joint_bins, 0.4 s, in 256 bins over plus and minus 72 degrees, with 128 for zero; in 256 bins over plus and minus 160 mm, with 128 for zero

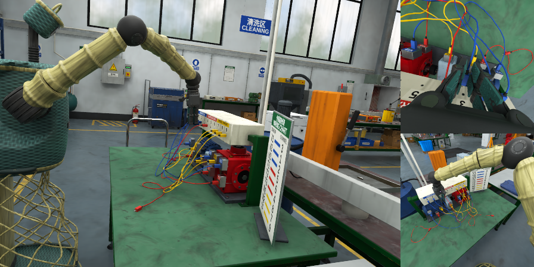R joints 133 13 42 85 -45 -63 44, 834 -22 306, 10 1 -99, -1 100 1, 13. Torso joints 579. Base. Camera 390 -1522 533, 31 93 -18, 95 -29 10

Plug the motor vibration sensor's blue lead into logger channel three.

127 127 128 127 128 128 127 0 128 128 128 128
